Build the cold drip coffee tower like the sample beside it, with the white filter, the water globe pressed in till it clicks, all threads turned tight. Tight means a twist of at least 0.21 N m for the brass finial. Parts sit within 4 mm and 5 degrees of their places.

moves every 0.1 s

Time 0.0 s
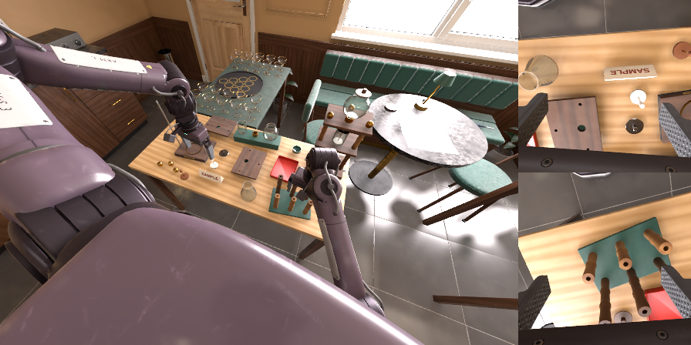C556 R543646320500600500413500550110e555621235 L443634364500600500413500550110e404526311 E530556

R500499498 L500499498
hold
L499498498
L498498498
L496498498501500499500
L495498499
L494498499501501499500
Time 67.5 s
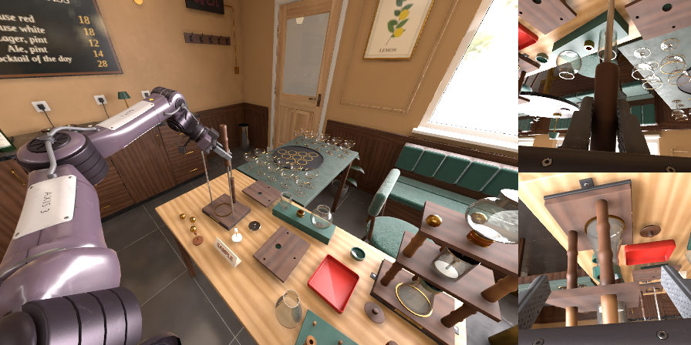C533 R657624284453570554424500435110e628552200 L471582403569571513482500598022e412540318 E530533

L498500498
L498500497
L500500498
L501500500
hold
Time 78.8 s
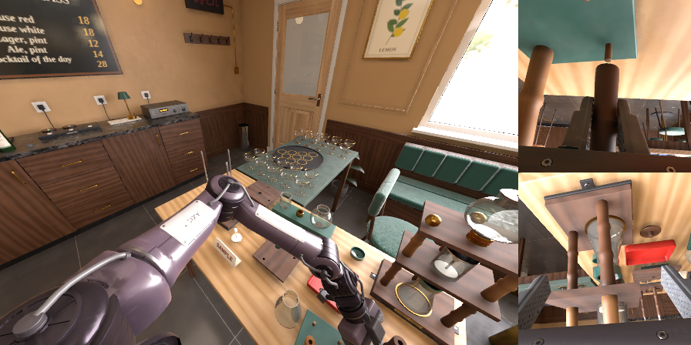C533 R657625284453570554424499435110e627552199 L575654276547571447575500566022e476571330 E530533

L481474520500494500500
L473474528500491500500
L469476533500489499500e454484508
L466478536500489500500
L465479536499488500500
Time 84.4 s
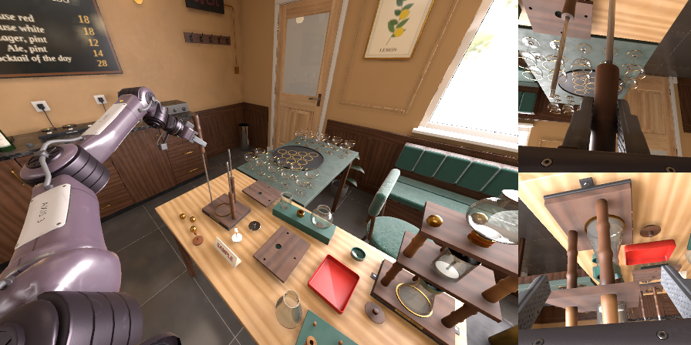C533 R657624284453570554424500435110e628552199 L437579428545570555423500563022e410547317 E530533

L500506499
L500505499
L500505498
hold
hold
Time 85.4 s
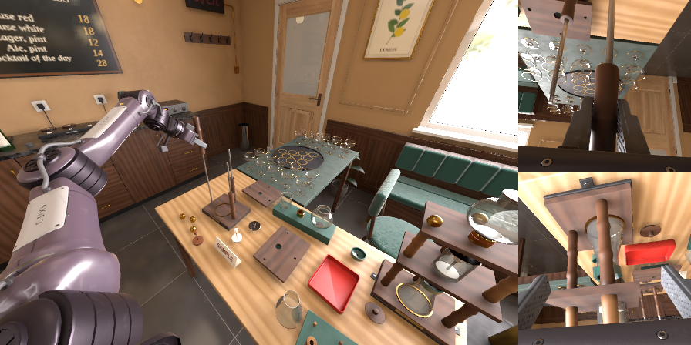C533 R657624284453570553424500435110e629552199 L437581428545570555423500563022e409548316 E530533

L502500500
L501500501
L500501501
L498501500
L498501498
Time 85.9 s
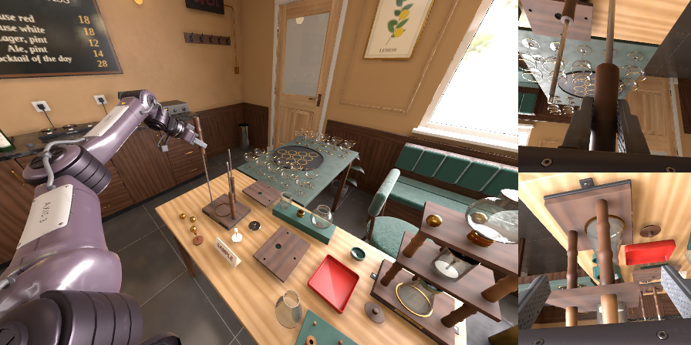C533 R657624284453570554424500435110e628552200 L437581429545571555423500564022e410547318 E530533

L498502497
L499502496
L501502496
L501503498
L500504499
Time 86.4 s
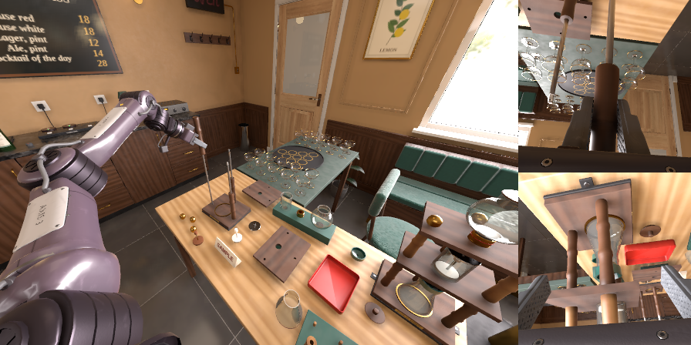C533 R657624284453570554424500435110e629552199 L437581428545570556423500563022e409548317 E530533

L500504499
hold
hold
L501502500
L502500501
L501500501
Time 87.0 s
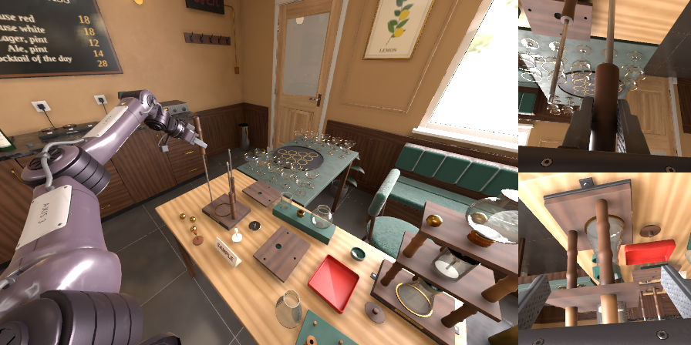C533 R657624284453570554424500435110e629552200 L437581429545571555423500563022e410547318 E530533

L499500501
L498500499
L497500498
L498501496
L500501495
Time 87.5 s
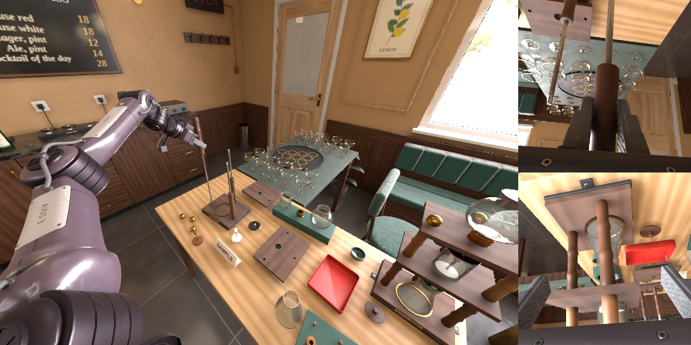C533 R657624284453570553424500435110e628552199 L436582428545570555423500563022e409548317 E530533

L503499497
L504500498
L504500499
L503500500
L501500499
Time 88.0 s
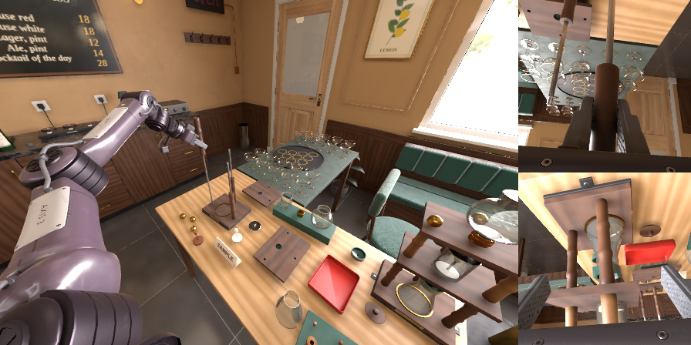C533 R657624284453570554424500435110e629552199 L437582428545571555423500563022e409548317 E530533

L500500498
L500500498
hold
hold
L500506498
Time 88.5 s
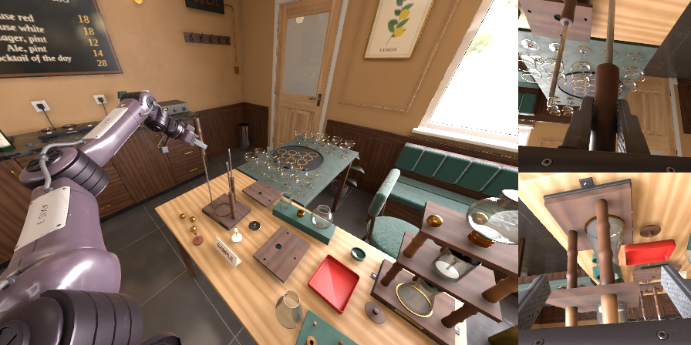C533 R657624284453570553424500435110e628552199 L437583428545571555423500563022e409548317 E530533

L500513498
L501523499
L501531499
L501536498
L500538498
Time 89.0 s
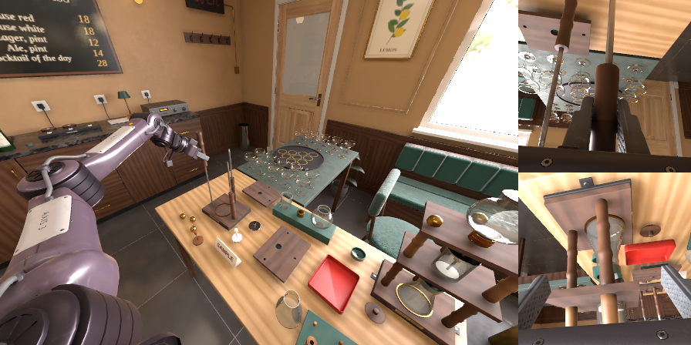C533 R658624284453570554424500435110e629552199 L437599428545570555423500563022e406554315 E530533

L500539498
L500539499e499508500
L501538499e502507501
L501538498e502508502
L500539498
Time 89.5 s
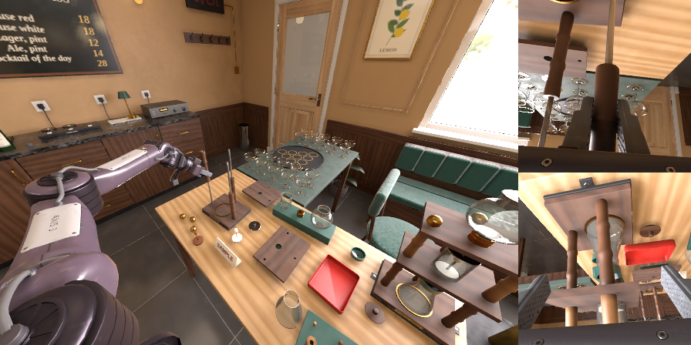C533 R657624284453570554424500435110e629552199 L437622428545570555423500563022e404559314 E530533

L500539498
L501538498
L501538498
L501539498
L501538498
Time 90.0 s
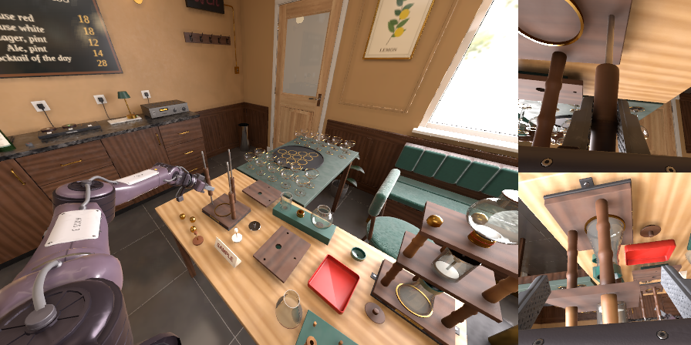C533 R657624284453570554424500435110e629552199 L437644428545570555423500563022e408566316 E530533

L500535498
L501531499
L501523499
L500517498
L500511498
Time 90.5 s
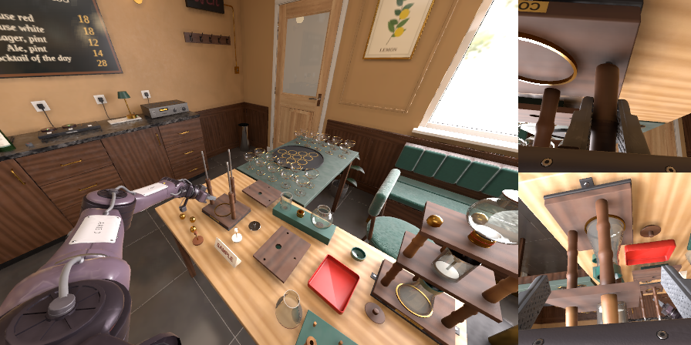C533 R657624283453570553424500435110e628552199 L437659428545570555423500563022e414575319 E530533

L501507499
L501503499
hold
hold
hold
L500501498500500500519
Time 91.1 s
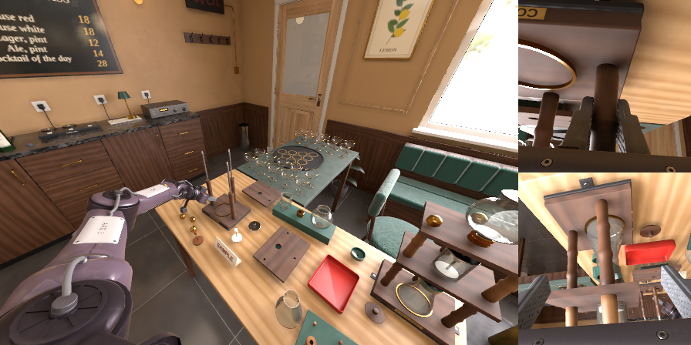C533 R657624284453570554424500435110e628552200 L437660429545570555423500563022e415576320 E530533

hold
hold
hold
hold
hold
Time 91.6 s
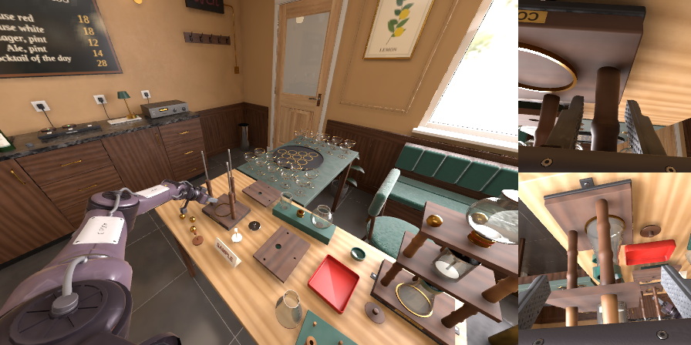C533 R657624283453570553424500435110e628552199 L437661428545570555423500563041e415576319 E530533

L498496498
L496492495
L493487490
L489483486
L488481483
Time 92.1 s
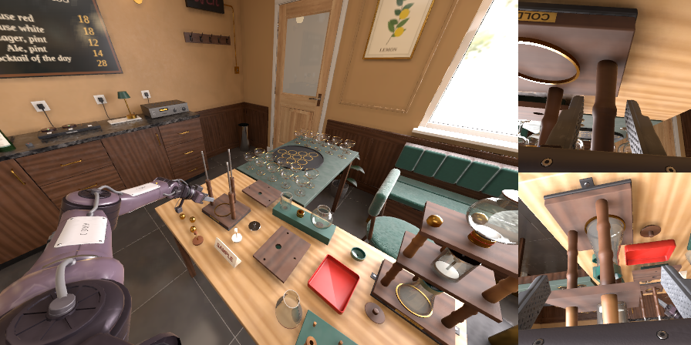C533 R657624283453570554424500435110e628552199 L434656424545570555423500563041e408572315 E530533

L490480481500501500500
L495481477499504501500
L503483471499506501500
L512487464499509501536
L521490458499513501500
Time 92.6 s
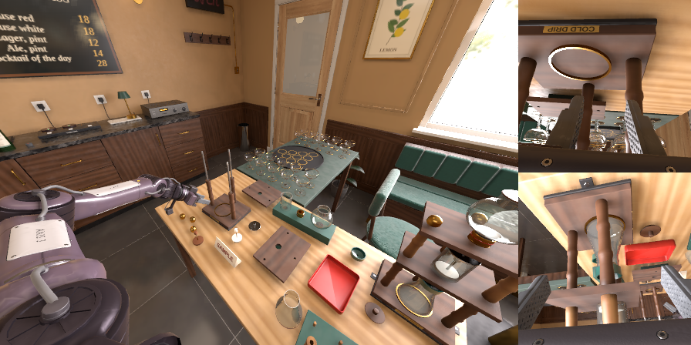C533 R657624284453570554424500435110e628552199 L434647410548572550428499570041e396564304 E530533

L528492455498515501500
L532493455498516501500
L534494456499516501500
L535494457499516501500
L535494457499516502500
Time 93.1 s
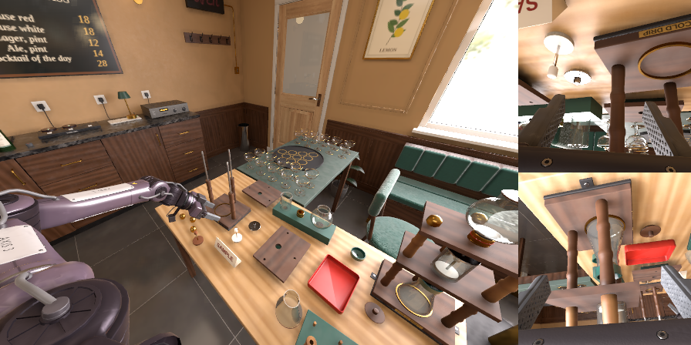C533 R657624284453570554424500435110e628552200 L454642384559574531455499589077e390559296 E530533

L534495458499516502500
L534496458499516502500
L535496458499516501500
L535495458499516501500
L534495458499517502500
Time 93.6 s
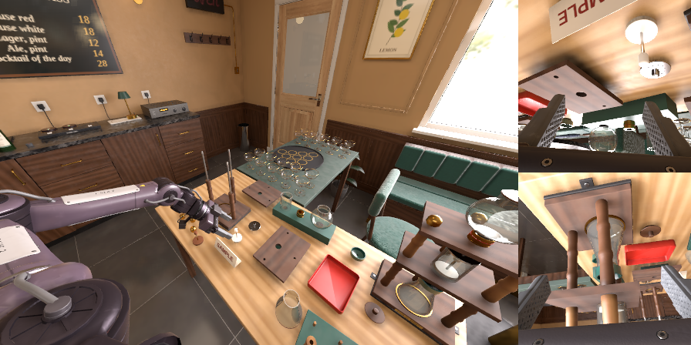C533 R657624284453570554424500435110e628552200 L472640363563577513481500598077e389558295 E530533

L534495458499517502500
L534496458500516502500
L534496459500516502500
L533497459500515502500
L534497459500515501500
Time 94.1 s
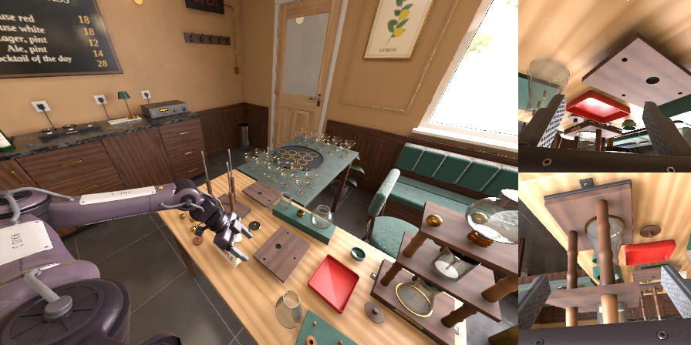C533 R657625284453570554424500435110e628552200 L493638339560580491515500599077e393560300 E530533

L534498459500516501500e516506523
L533498459500516502500e520505525
L532498461500515502500e524506526
L529500464500513502500e526507526
L526503468501511501500e526507523
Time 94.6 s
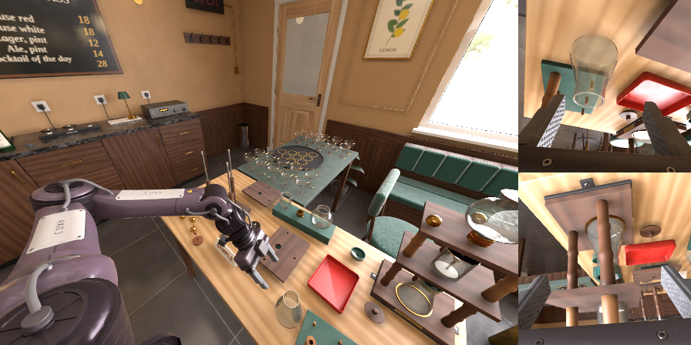C533 R657625284453570554424500435110e628552200 L512638318552582476542500591077e403564313 E530533

L522506474501509500500e525507520
L517509480500506500500
L513510487500503500500
L508509493
L503506496
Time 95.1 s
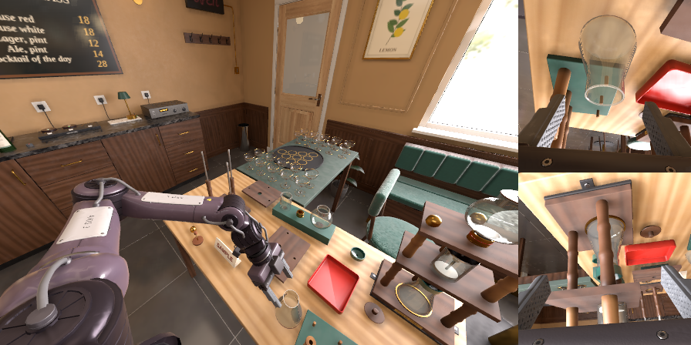C533 R657625284453570554424499435110e628553200 L520643310550582472549500587077e413568320 E530533

hold
hold
L499499500
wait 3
L498500501
hold
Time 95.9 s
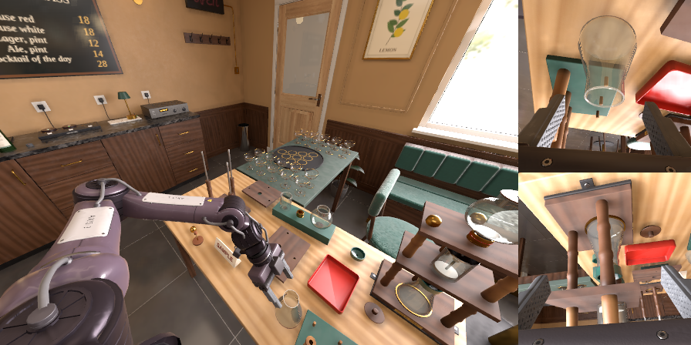C533 R657625284453570554424500435110e628553200 L520644310550582472549500587077e413568321 E530533

hold
hold
L501504499
L504509497500501500500
L507514494
L509518493
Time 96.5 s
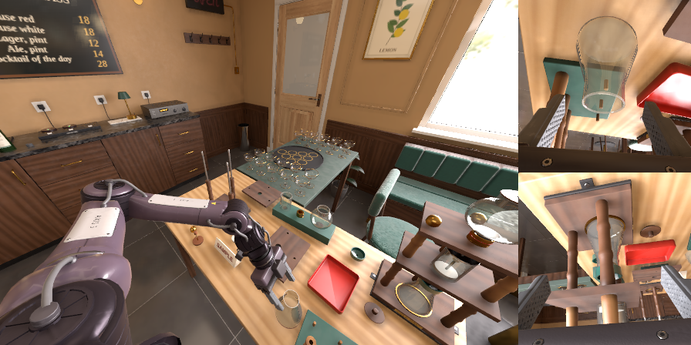C533 R657625284453570554424500435110e628553200 L522648309550582472550500587077e416570322 E530533

L509516494
L507512494
L504509496
L503507497
hold
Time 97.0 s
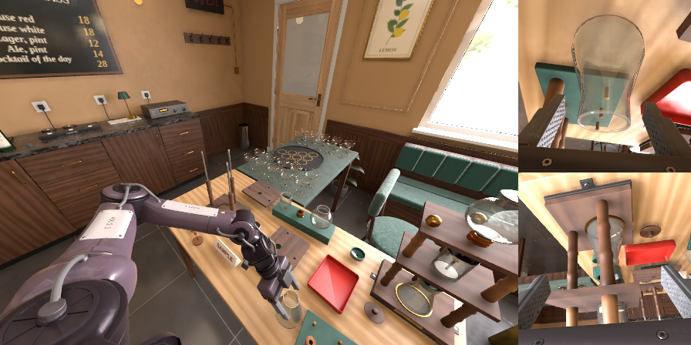C533 R657625284453570554424500435110e628553200 L526655306550582472550500587077e420574324 E530533

hold
L499499500500500500460
L499499500500500500460
L499499500500500500460
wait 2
L498500499500500500460
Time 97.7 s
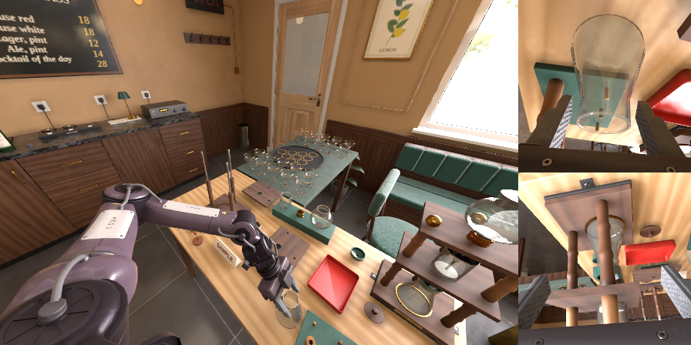C533 R657625284453570554424500435110e628553200 L527655306549582472550500587055e421574324 E530533

L498500499500500500460
L499500500500500500490
L499500500500500500490
L499500500500500500490
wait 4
L499494500
L498486500500499500500
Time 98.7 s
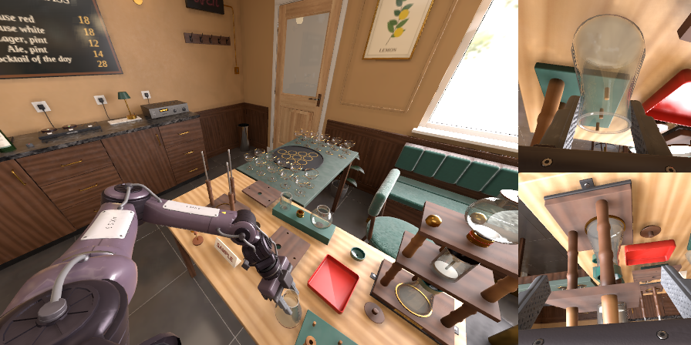C533 R657625284453570554424499435110e628553200 L526654307549582472549500587047e421574324 E530533

L493477502500498499500
L487472505500495499500
L477471512500491500500
L469474520500488500500
L464479529500486500500
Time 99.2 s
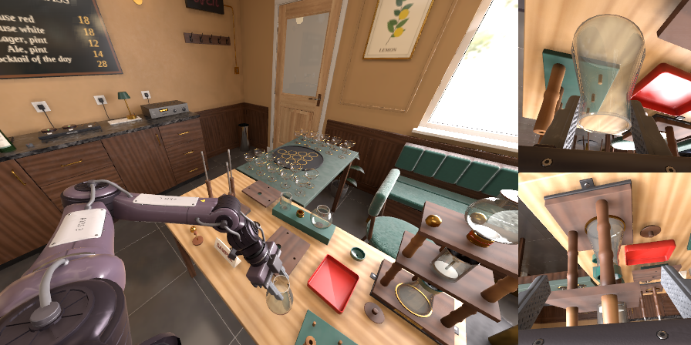C533 R657625284453570554424500435110e628553199 L519642311552582477540500592047e407567317 E530533

L463484535500485499500
L463488539500485499500
L464491541500485500500
L465492542500485500500
L465493542500486500500
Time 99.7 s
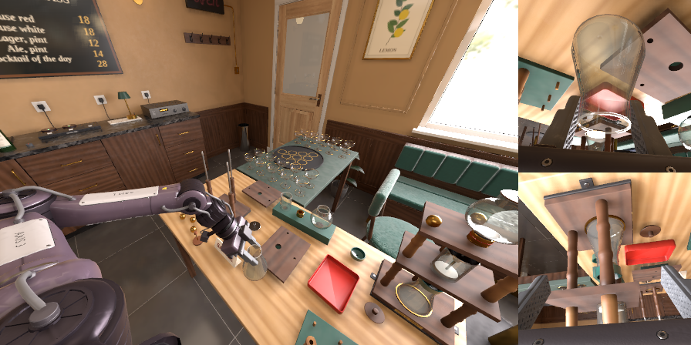C533 R657625284453570554424500435110e628553200 L499634331557582493512500599047e393560301 E530533

L464493542500486500500
L464493542500485500500
L464494542500484500500e495500492
L465495543501485500500e497502495
L465496543501485500500e498502498
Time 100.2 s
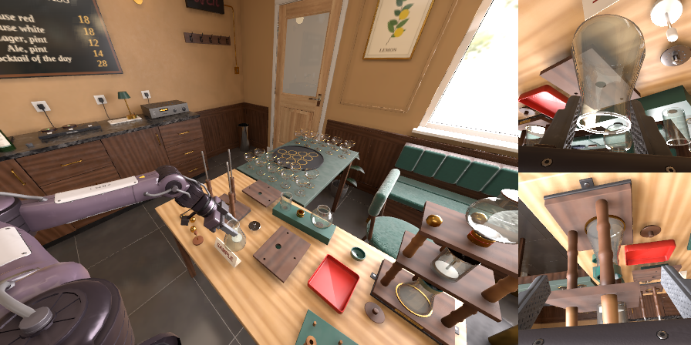C533 R657624284453570554424500435110e628552200 L477630358557582511480500598047e389558294 E530533

L465497543500485501500
L466498544500484501500
L467499544500485500500
L467501544501485500500
L467503544501485500500
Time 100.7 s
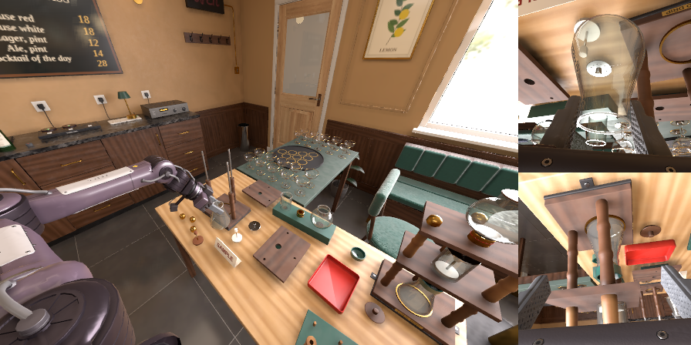C533 R657624284453570554424500435110e628552200 L458630382550582527453500588047e390559296 E530533

L471504544500485500500
L478505544500485500500
L491505543501486500500
L502506540501487501500
L510510536501488501500
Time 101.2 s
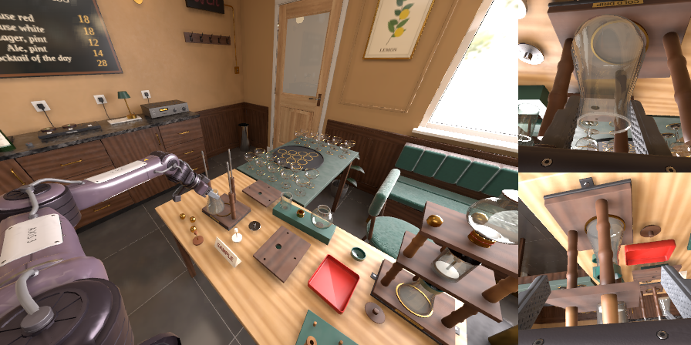C533 R657624284453570553424500435110e629552199 L448633406541582539431500572047e399562308 E530533

L515513530501490500500
L514517520500493500500
L509519511500496500500e517505514
L504516504
L502510500
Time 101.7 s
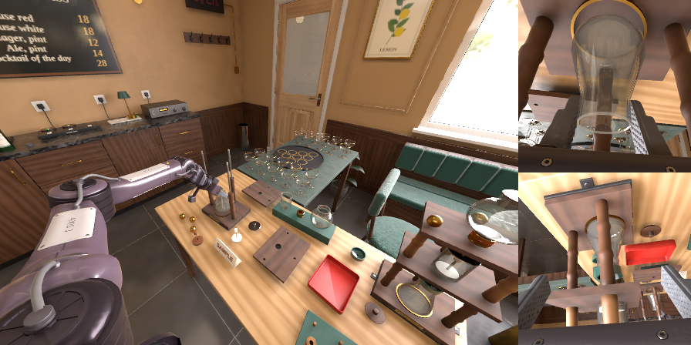C533 R657624283453570553424500435110e628552199 L454643417536582544423500564047e407565316 E530533

L500505498
hold
hold
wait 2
L500498498
L501498497
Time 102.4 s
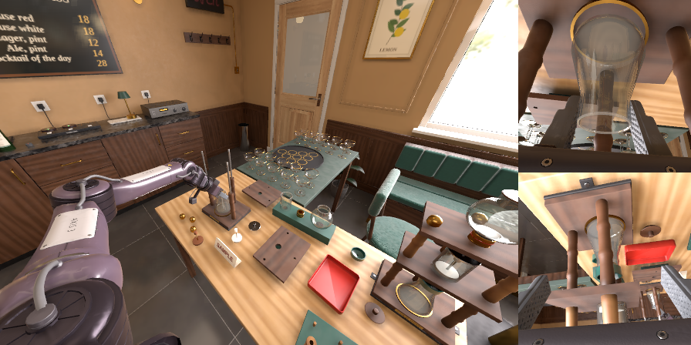C533 R657624283453570554424500435110e628552199 L454645417536582544423500564047e408566316 E530533

hold
hold
hold
L498502499
L497504499
L498504499
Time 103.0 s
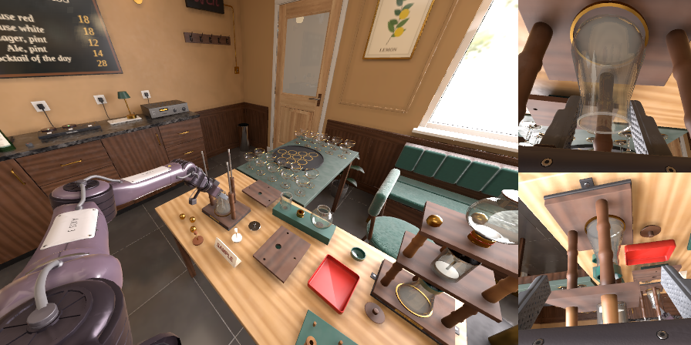C533 R657624283453570554424500435110e628552199 L453646417536582544423500564047e408566316 E530533

L500504499
L500505499
L500504499
L500502499
hold
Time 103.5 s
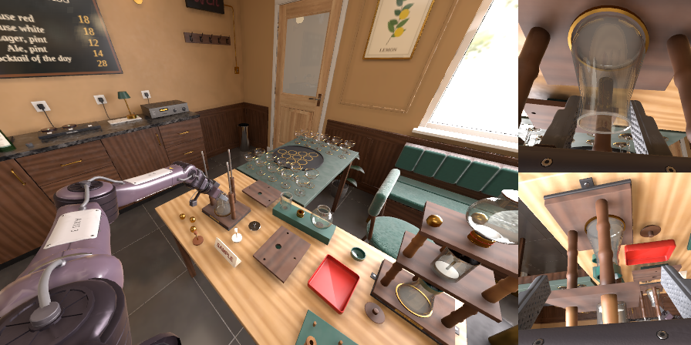C533 R657624284453570554424500435110e628552199 L454648417537582544423500564047e408567317 E530533

hold
L499501499500500500521
hold
hold
hold
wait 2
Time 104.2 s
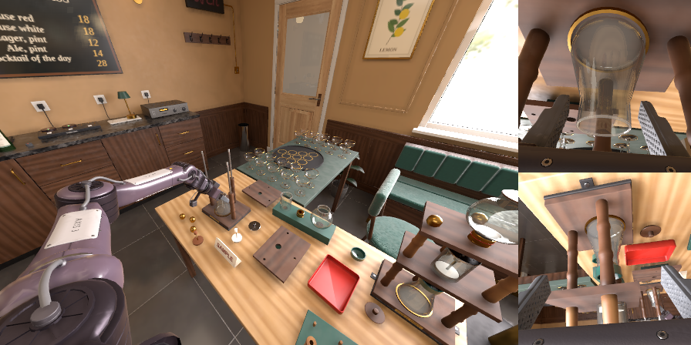C533 R657624284453570553424500435110e628552199 L454649417536582544423500564068e408567317 E530533

R497498497 L498495497
R493497494499500499500 L496491495
R487495489498501498500 L494485492
R480493484497502497500 L491479488
R472491479496502496500 L490474485
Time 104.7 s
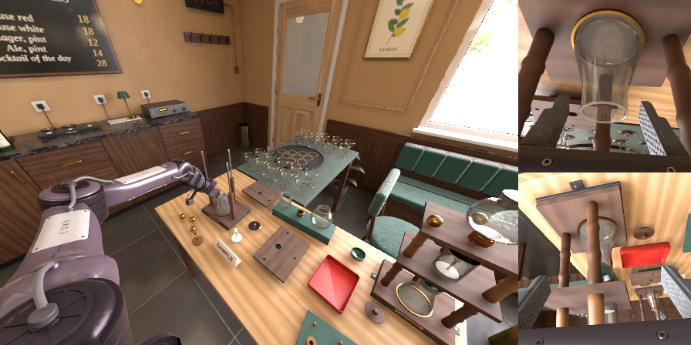C533 R652623279456573552423500436110e627553189 L451643414536582544423500564068e404565313 E530533

R465489475494502495500 L491471483501500500500
R460487474493502495500 L496467480501501499500
R458487476493501495500 L503460476501502498500
R456487482493501495500 L510457473502502498510
R455486490493500495500 L517457471502502498500
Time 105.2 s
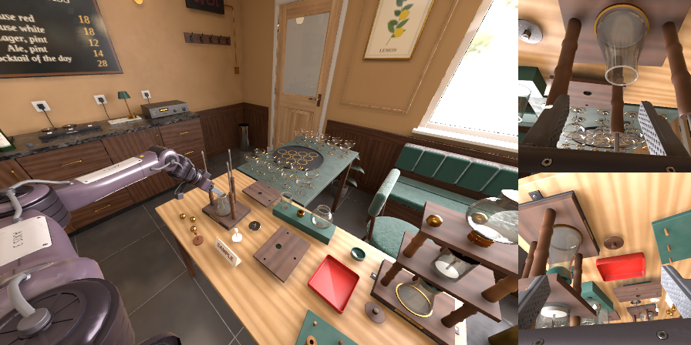C533 R631616267467583544421501439110e621560169 L451623402539580546424500565068e394560302 E530533

R455486499492499495500 L524460471502502498500
R455487508492498495500 L530464471502502498500
R458488514493498495500 L536472472502503498500
R464488515494498496500 L543480473502503497500
R470490514495498497500 L547489475502503498500
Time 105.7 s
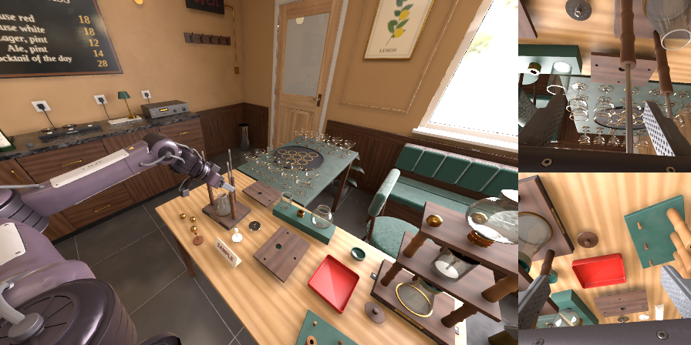C533 R607609271475592532422500437110e624555176 L470605387544576547427500568078e391558297 E530533

R476492512496498497500e507479524 L550498478502504498500
R482494508497498498500 L551507480501504498500
R488494505498499499500 L550513482501504499500
R493497503499499499500 L550516484501504499500e520503526
L549519485501504499500e524502527
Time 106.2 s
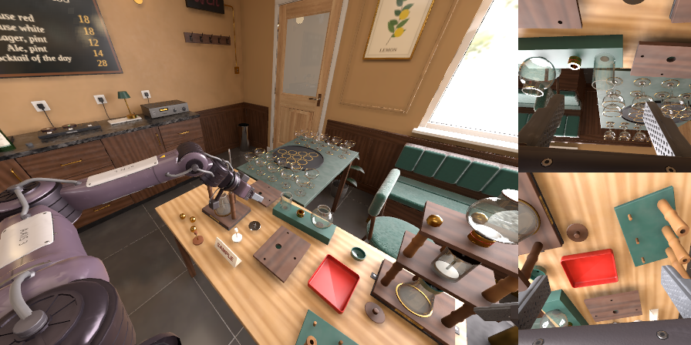C533 R598606276478594526424500435110e626547185 L498610377549574546432500573078e399560308 E530533

L549520486501504499500
L548521486501504499500
L547522485500503499500
L547522485500503499500
L547522484501503499500
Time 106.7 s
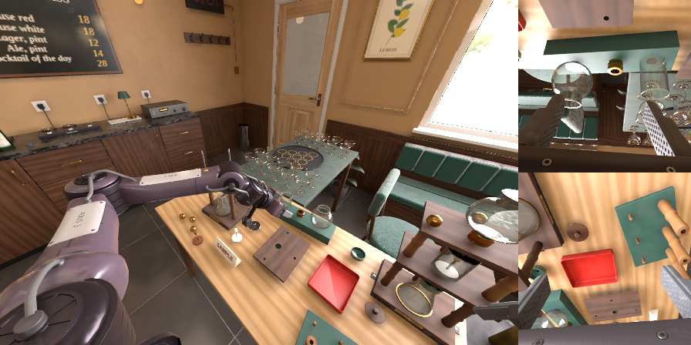C533 R598606276478594526424500435110e625547185 L525622370553573543437500578078e415564322 E530533

L546522484501503499500e538513518
L546522484501503499500e541512516
L546523485501503499500e542512514
L546524485500503499500
R499499499 L545524486500503499500
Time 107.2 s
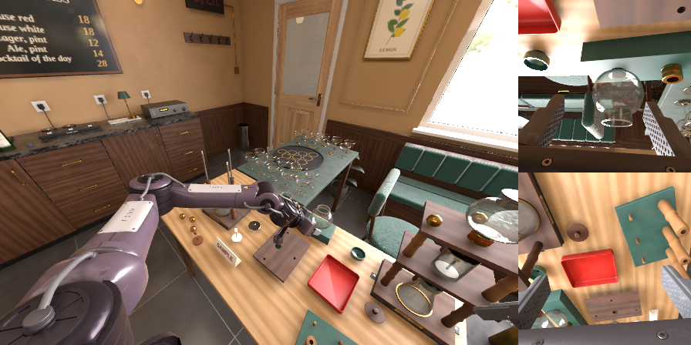C533 R598606276478594526424500435110e625547185 L552636363556572541441500581078e437572331 E530533

L544524485501503499500
L544524484501503499500
L544524484500503500500e546513498
L544524484500503500500e547511495
L543523486501503499500
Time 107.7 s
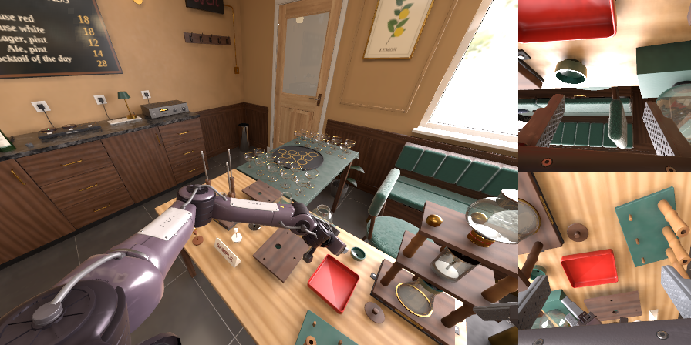C533 R598606276478594526424500435110e625547185 L575648355558572538446500584078e462580331 E530533

L538523488501503499500
L532520492
L525517496500501499500
L517513500
L510510502
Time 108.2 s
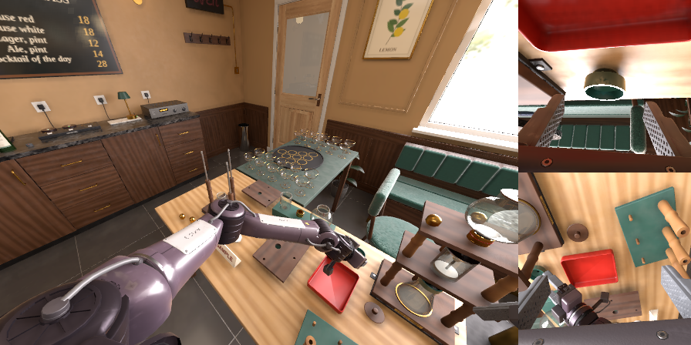C533 R598606276478594526424500435110e625547185 L594661351561571536449500586078e479587325 E530533

L505505502
hold
hold
L498499500
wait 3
R498499500 L498499500
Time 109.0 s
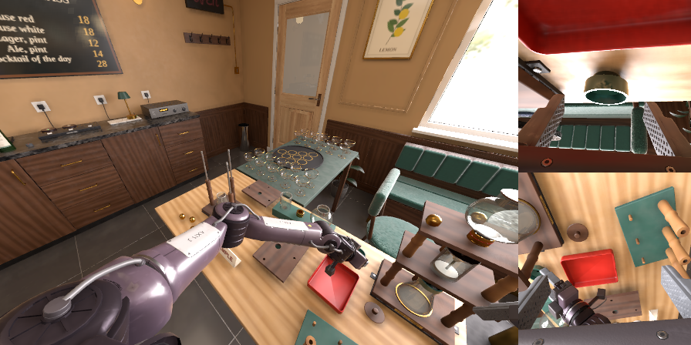C533 R598606276478594526424500435110e625547185 L596663352561571536449500586078e481588323 E530533

R497499501 L497500500
hold
hold
R499499499
L500499500
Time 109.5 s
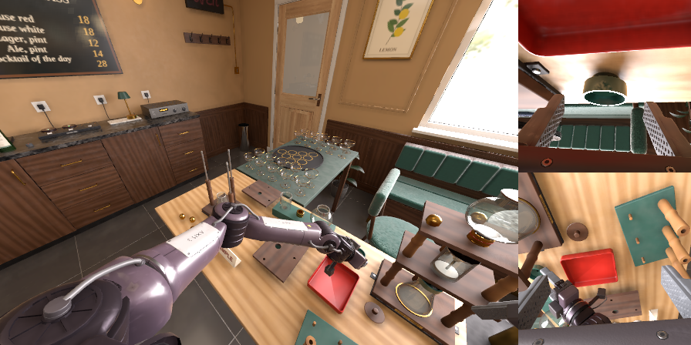C533 R597606276478594526424500435110e625547185 L596663352561571536449500586078e480588324 E530533

L503501502
L507505505
L512510508
L515514509
L513513507
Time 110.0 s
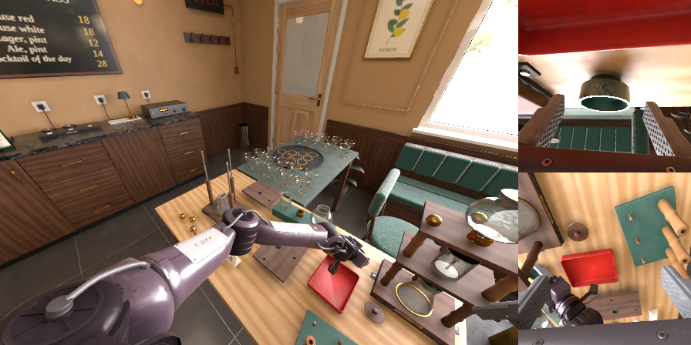C533 R598606276478594526424500435110e625547185 L601668356561571536449500586078e488590319 E530533

L509510505
L505507504
L503505503
L501502502
hold
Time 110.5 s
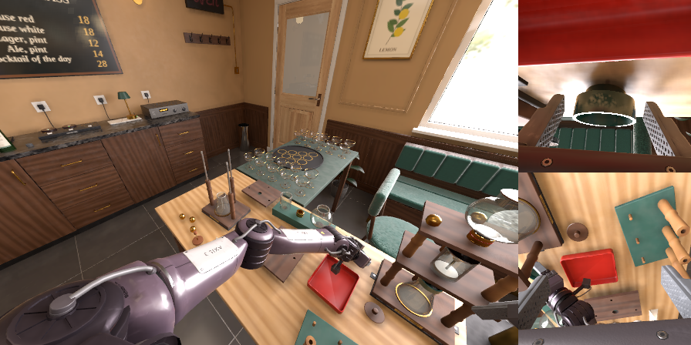C533 R597606276478594526424500435110e625547185 L605672358561571536449500586078e495592313 E530533

hold
L498498499500500500460
L498499499500500500460
L498499499500500500460
L499499499500500500460
L499498500500500500460
